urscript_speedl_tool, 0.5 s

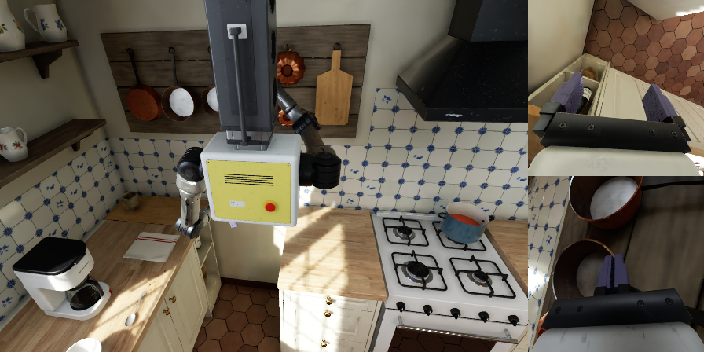R -130 383 1472, -53 50 69, -32 -87 38, 3. L -223 1099 1296, 13 99 4, 7 3 -100, 94. Base. Camera 1178, -2 53 85, 100 5 0

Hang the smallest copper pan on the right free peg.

speedl(in_tool([-0.015, -0.014, 0.023, -0.05, -0.03, -0.05]), a=5) # right
rq_move(255) # right
speedl(in_tool([0.000, 0.000, 0.000, 0.00, 0.00, 0.00]), a=5) # left
rq_move(0) # left
set_base([0.000, 0.000, 0.000])
